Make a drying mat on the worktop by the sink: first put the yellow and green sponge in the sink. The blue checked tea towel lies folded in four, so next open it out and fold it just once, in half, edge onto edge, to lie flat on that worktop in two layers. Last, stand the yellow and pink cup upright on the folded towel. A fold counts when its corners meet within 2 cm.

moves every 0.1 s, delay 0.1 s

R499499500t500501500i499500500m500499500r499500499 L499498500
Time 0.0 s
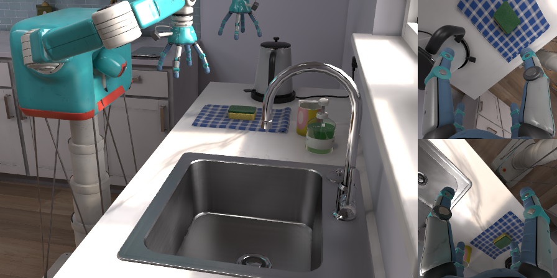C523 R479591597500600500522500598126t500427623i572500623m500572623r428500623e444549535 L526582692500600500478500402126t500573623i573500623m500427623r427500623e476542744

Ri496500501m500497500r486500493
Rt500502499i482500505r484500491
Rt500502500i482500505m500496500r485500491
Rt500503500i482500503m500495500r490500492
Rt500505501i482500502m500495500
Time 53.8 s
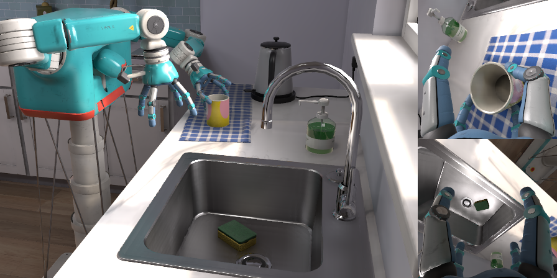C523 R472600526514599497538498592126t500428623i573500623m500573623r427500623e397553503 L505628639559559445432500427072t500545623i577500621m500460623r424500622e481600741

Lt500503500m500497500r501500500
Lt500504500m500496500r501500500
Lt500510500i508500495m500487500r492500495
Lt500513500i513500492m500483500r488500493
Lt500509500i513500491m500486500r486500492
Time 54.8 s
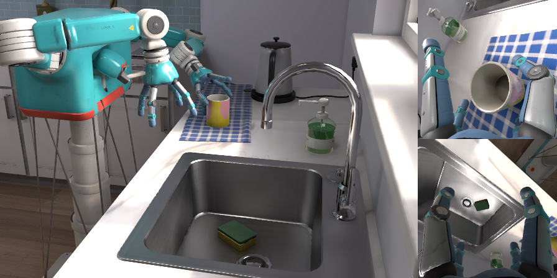C523 R472600526514599497538498592126t500428623i573500623m500573623r427500623e397553503 L505628639559559445432500427105t500559623i593500612m500441623r407500612e481600741

Li503500497r498500498
hold
Lr498500498
Li501500499r498500498
Lr498500498
Lr498500498
hold
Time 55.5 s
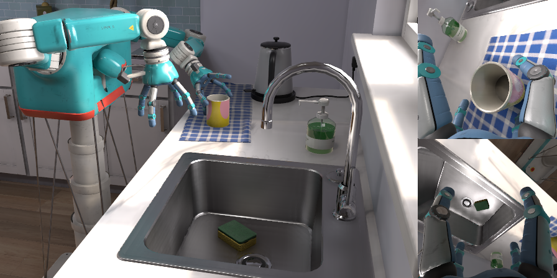C523 R472600526514599497538498592126t500428623i573500623m500573623r427500623e397553503 L505628639559559445432500427105t500559623i596500608m500441623r410500614e481600741

hold
L494489505r496500497
L488478511
L486472513
L485470513r497500497
L486464513503500503500r497500497
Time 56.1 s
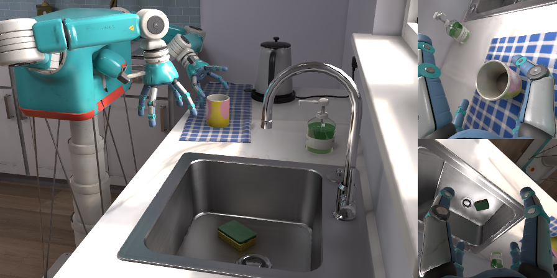C523 R472600526514599497538498592126t500428623i573500623m500573623r427500623e397553503 L501619643559559445432500427105t500559623i596500608m500441623r407500611e481594745

L487459512506500507500r497500497
L487455511508500509500r498500498
L486453512509499510500
L486453512509499510500
L487455511508500509500r498500498
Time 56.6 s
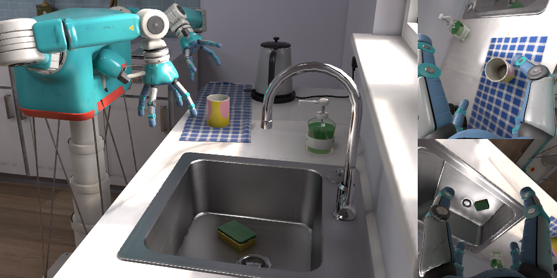C523 R472600526514599497538498592126t500428623i573500623m500573623r427500623e397553503 L494597650550573454432500426105t500559623i596500608m500441623r408500612e484572743

L491471507505501506500r498500498
Lr498500498
L499499501
hold
L499499500r496500497
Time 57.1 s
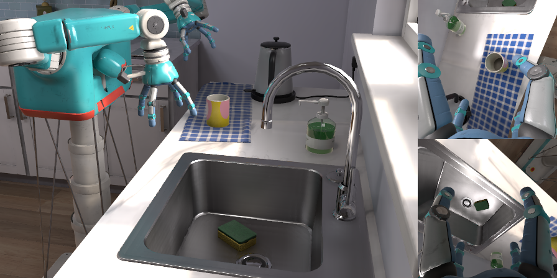C523 R472600526514599497538498592126t500428623i573500623m500573623r427500623e397553503 L491588653544579458432499427105t500559623i596500608m500441623r410500614e484566743

hold
L500500500
Lr497500497
Lr497500497
Lr497500497
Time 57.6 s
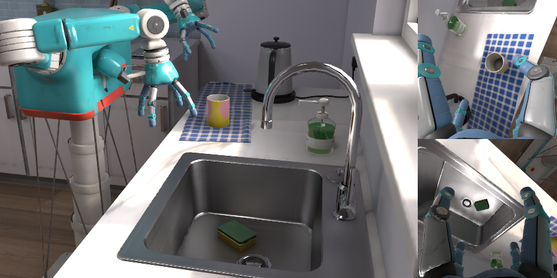C523 R472600526514599497538498592126t500428623i573500623m500573623r427500623e397553503 L491588653544579458432499427105t500559623i596500608m500441623r407500611e484566743

Lr498500498
hold
hold
Lr498500498
Lr496500496
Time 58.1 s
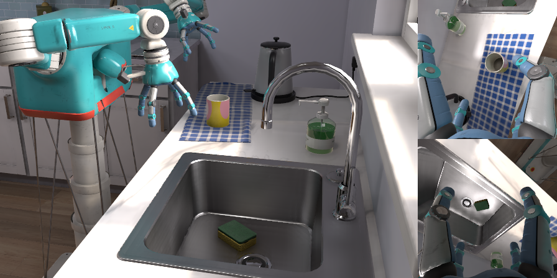C523 R472600526514599497538498592126t500428623i573500623m500573623r427500623e397553503 L491588653544579458432499427105t500559623i596500608m500441623r408500612e484566743

hold
hold
hold
hold
hold
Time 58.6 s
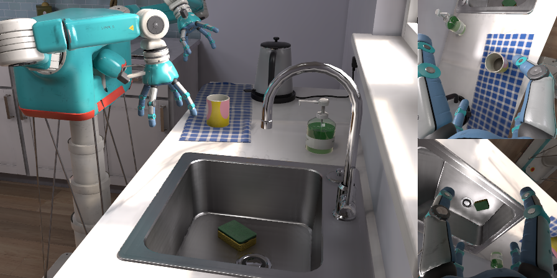C523 R472600526514599497538498592126t500428623i573500623m500573623r427500623e397553503 L491588653544579458432499427105t500559623i596500608m500441623r408500612e484566743

done
